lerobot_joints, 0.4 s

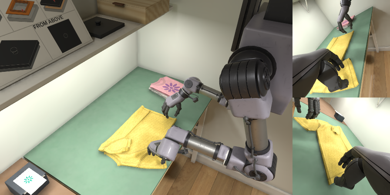R joints -11 -9 107 21 -69 -51, 384 -144 44, 3 3 -100, 72 69 4, 35, tips 15 22 124, 23 72 126, 5 72 125, -13 73 122, -33 73 110. L joints -26 -8 119 24 -67 -54, 294 154 47, 3 -4 -100, -71 70 -5, 35, tips 15 -22 124, 23 -71 125, 5 -72 125, -13 -72 122, -33 -73 109. Torso joints 644. Base. Camera -2 786 938, 41 -68 -61, -85 -52 1
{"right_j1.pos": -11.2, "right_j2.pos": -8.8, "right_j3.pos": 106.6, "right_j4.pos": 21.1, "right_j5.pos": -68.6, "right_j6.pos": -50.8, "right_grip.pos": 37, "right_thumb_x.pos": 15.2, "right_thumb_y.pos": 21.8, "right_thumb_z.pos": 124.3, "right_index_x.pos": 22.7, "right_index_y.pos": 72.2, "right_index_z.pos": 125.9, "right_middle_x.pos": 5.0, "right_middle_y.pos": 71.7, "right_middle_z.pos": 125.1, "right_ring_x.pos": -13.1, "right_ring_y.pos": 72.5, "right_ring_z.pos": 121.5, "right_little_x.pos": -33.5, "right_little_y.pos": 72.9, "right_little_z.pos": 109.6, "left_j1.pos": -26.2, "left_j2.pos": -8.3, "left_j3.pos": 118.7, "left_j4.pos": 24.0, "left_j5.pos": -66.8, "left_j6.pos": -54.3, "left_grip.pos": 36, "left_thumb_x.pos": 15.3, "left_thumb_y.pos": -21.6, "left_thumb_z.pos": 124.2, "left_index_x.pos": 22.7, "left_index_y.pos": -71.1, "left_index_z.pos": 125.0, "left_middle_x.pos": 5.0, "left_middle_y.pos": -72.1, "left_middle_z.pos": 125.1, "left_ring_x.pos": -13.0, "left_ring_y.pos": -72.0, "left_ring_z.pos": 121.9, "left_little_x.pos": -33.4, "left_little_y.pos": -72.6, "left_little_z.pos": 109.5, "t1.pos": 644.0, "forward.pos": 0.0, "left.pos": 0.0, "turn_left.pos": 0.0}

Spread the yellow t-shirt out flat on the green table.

{"right_j1.pos": -11.0, "right_j2.pos": -9.1, "right_j3.pos": 102.9, "right_j4.pos": 20.2, "right_j5.pos": -66.2, "right_j6.pos": -51.6, "right_grip.pos": 36, "right_thumb_x.pos": 15.3, "right_thumb_y.pos": 21.5, "right_thumb_z.pos": 124.8, "right_index_x.pos": 22.7, "right_index_y.pos": 71.3, "right_index_z.pos": 125.9, "right_middle_x.pos": 5.0, "right_middle_y.pos": 71.5, "right_middle_z.pos": 125.1, "right_ring_x.pos": -13.1, "right_ring_y.pos": 71.5, "right_ring_z.pos": 121.5, "right_little_x.pos": -33.6, "right_little_y.pos": 72.7, "right_little_z.pos": 109.6, "left_j1.pos": -25.6, "left_j2.pos": -9.7, "left_j3.pos": 114.3, "left_j4.pos": 21.6, "left_j5.pos": -64.9, "left_j6.pos": -55.5, "left_grip.pos": 35, "left_thumb_x.pos": 15.3, "left_thumb_y.pos": -22.4, "left_thumb_z.pos": 124.5, "left_index_x.pos": 22.7, "left_index_y.pos": -70.9, "left_index_z.pos": 125.1, "left_middle_x.pos": 5.0, "left_middle_y.pos": -71.3, "left_middle_z.pos": 125.8, "left_ring_x.pos": -13.4, "left_ring_y.pos": -71.9, "left_ring_z.pos": 121.9, "left_little_x.pos": -33.2, "left_little_y.pos": -72.5, "left_little_z.pos": 109.5, "t1.pos": 644.1, "forward.pos": 0.2, "left.pos": 0.0, "turn_left.pos": 0.0}
